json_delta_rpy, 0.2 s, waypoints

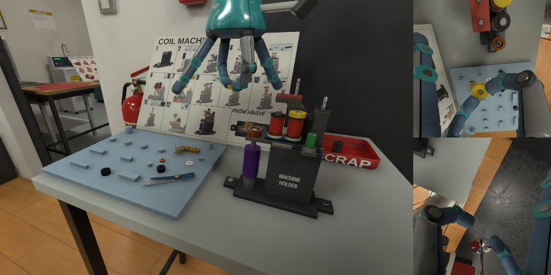R 404 -240 244, 0 -1 -100, -34 -94 1, 30, tips 0 -21 111, 94 0 111, 0 22 111, -93 0 111. L 463 112 164, -1 -1 -100, -78 -63 1, 16, tips 0 15 111, 85 0 117, 0 -15 111, -89 0 115. Base. Head 22 24. Camera 162 35 216, 85 34 -41, 37 -93 0

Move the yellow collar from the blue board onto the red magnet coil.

{"right": {"position": {"x": -0.1, "y": -0.2, "z": 0.0}, "thumb": {"thumb_x": 0.0, "thumb_y": -0.2, "thumb_z": 0.0}, "index": {"index_x": 3.1, "index_y": 0.0, "index_z": -3.0}, "middle": {"middle_x": 0.0, "middle_y": 0.1, "middle_z": -0.1}, "ring": {"ring_x": -3.2, "ring_y": 0.0, "ring_z": -3.1}}, "left": {"position": {"x": -21.1, "y": -46.7, "z": 13.6}, "rotation": {"roll": 0.0, "pitch": 0.1, "yaw": 5.0}, "grip": 0.01, "thumb": {"thumb_x": 0.0, "thumb_y": -2.2, "thumb_z": -1.6}, "index": {"index_x": 2.0, "index_y": 0.0, "index_z": -2.0}, "middle": {"middle_x": 0.0, "middle_y": 5.0, "middle_z": -3.0}, "ring": {"ring_x": 1.1, "ring_y": 0.0, "ring_z": 0.0}}, "base": {"forward": 0.1, "left": 0.0, "turn_left": 0.0}}
